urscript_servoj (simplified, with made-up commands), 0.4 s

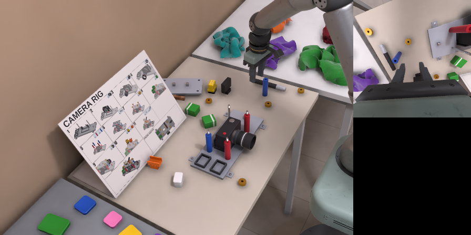R joints 7 24 -18 111 11 45 -19, 482 -175 127, 4 -1 -100, 20 98 0, 38. Torso joints 486. Base. Camera -24 941 1063, 47 -57 -68, -83 -55 -10
servoj([0.1214, 0.4104, -0.3141, 1.9432, 0.1907, 0.7767, -0.3383])
rq_move(168)
set_torso([0.486])
set_base([0.000, 0.000, 0.0000])

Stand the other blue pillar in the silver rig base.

servoj([0.2029, 0.4873, -0.3581, 1.8876, 0.2304, 0.8113, -0.4225])
set_base([0.000, 0.000, 0.0001])
